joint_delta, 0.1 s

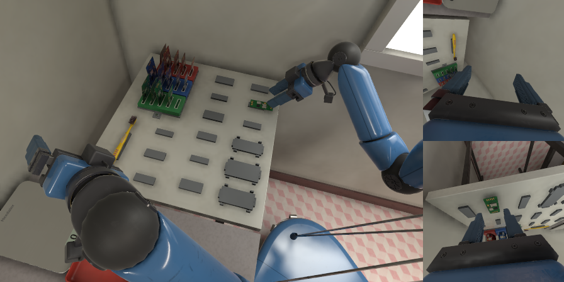R joints 28 -4 125 26 -94 -39, 468 -311 57, 54 20 -82, -33 94 1, 45. L joints 7 20 121 19 -83 -69, 653 217 267, 85 -21 -48, 52 44 73, 94. Torso joints 561. Base. Camera 363 282 653, 25 -48 -84, -84 -54 6

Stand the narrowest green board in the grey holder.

R498499492498506480500 B500500500
